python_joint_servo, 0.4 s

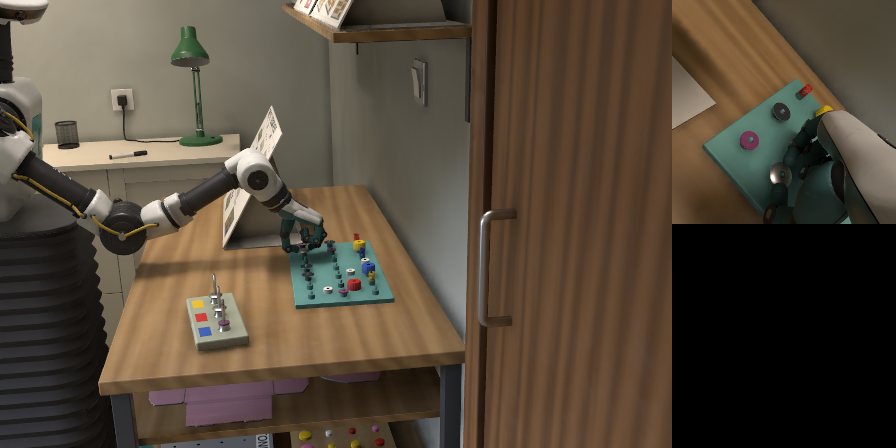R joints 51 -3 76 6 -83 -13, 675 -176 18, 0 0 -100, 96 26 0, 10, tips 18 28 107, 18 63 108, 7 43 68, -9 41 60, -21 40 54. Torso joints 238. Base. Camera 552 -1772 594, 12 95 -30, 99 -13 -3
arm.servo_j([0.882, -0.061, 1.330, 0.097, -1.450, -0.223])
arm.gripper.move(0.010)
arm.move_thumb(0.018, 0.028, 0.107)
arm.move_index(0.018, 0.063, 0.108)
arm.move_middle(0.007, 0.043, 0.068)
arm.move_ring(-0.009, 0.041, 0.060)
arm.move_little(-0.021, 0.040, 0.054)
torso.move(0.238)
base.move(0.000, 0.000, 0.000)

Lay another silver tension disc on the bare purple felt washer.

arm.servo_j([0.857, -0.016, 1.461, 0.049, -1.543, -0.088])
arm.gripper.move(0.000)
arm.move_thumb(0.017, 0.031, 0.105)
arm.move_index(0.019, 0.058, 0.106)
arm.move_middle(0.007, 0.043, 0.065)
arm.move_ring(-0.010, 0.042, 0.058)
arm.move_little(-0.021, 0.041, 0.052)
